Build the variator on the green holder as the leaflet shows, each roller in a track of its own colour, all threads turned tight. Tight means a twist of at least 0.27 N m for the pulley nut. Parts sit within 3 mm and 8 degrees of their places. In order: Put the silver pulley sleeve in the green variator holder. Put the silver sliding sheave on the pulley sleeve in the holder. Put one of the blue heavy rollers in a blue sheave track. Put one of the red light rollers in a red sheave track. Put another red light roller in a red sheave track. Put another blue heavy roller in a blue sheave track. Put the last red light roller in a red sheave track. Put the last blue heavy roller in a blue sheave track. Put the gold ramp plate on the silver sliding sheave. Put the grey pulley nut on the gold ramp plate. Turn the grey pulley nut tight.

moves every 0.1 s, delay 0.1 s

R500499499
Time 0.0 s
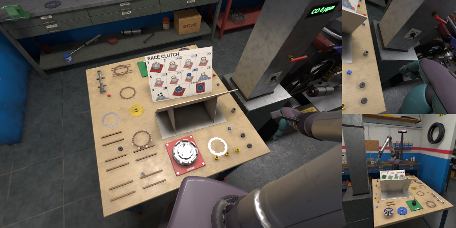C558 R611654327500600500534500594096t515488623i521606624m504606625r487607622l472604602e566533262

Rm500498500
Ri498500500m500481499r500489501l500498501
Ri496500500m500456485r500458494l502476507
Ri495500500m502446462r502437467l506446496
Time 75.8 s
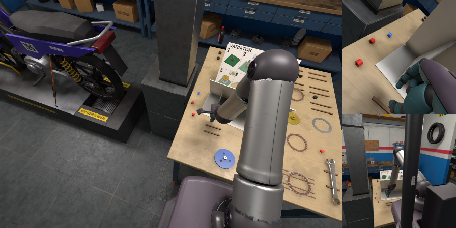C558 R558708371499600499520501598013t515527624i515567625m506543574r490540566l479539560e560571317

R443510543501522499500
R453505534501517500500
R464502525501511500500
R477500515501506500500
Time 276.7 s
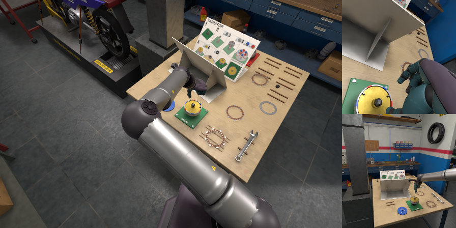C558 R536680390500600500587500548032t515514624i515579625m507544574r490540566l479539559e485592298

hold
hold
hold
hold
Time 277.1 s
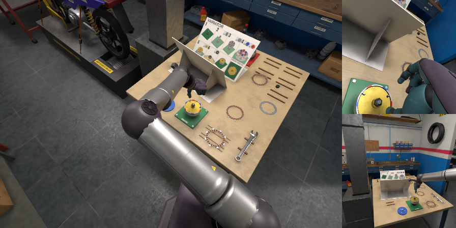C558 R536680390500600500587500548032t515514624i515579625m507544574r490540566l479539559e485592298

hold
hold
hold
hold
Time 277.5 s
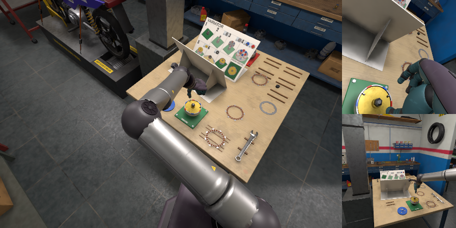C558 R536680390500600500588500548032t515514624i515579625m507544574r490540566l479539559e485592298

done
